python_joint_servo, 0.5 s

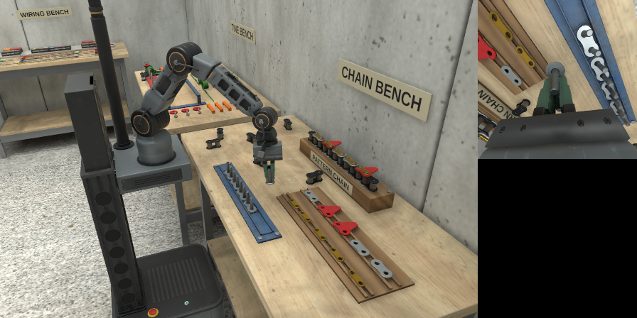R joints 46 31 96 -10 46 -106, 398 -382 115, 0 -19 -98, -92 38 -7, 11. Torso joints 539. Base. Camera -35 -1404 770, 27 84 -47, 95 -32 -4
arm.servo_j([0.798, 0.544, 1.669, -0.182, 0.800, -1.849])
arm.gripper.move(0.011)
torso.move(0.539)
base.move(0.000, 0.000, 0.000)

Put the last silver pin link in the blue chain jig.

arm.servo_j([0.997, 0.594, 1.642, -0.211, 0.703, -2.365])
arm.gripper.move(0.000)
